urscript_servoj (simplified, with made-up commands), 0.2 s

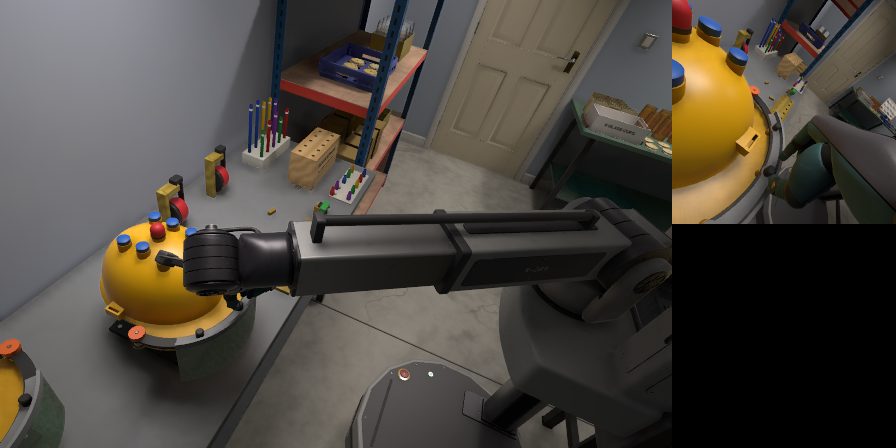R joints -36 90 207 -31 -109 119, 623 302 210, 0 3 -100, 4 -100 -3, 8, tips 15 28 122, 15 66 123, 6 36 87, -9 32 78, -18 32 70. Torso joints 689. Base. Camera 395 671 782, 18 -74 -65, -91 -38 18
servoj([-0.6321, 1.5770, 0.207, -0.5348, -1.9057, 2.0742])
rq_move(233)
set_thumb([0.015, 0.028, 0.122])
set_index([0.015, 0.066, 0.123])
set_middle([0.006, 0.036, 0.087])
set_ring([-0.009, 0.032, 0.078])
set_little([-0.018, 0.032, 0.070])
set_torso([0.689])
set_base([0.000, 0.000, 0.0000])

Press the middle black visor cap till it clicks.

servoj([-0.6312, 1.5749, 0.211, -0.5165, -1.9166, 2.1044])
set_index([0.015, 0.067, 0.123])
set_ring([-0.009, 0.031, 0.078])
set_little([-0.018, 0.032, 0.071])
set_base([0.000, 0.000, -0.0004])
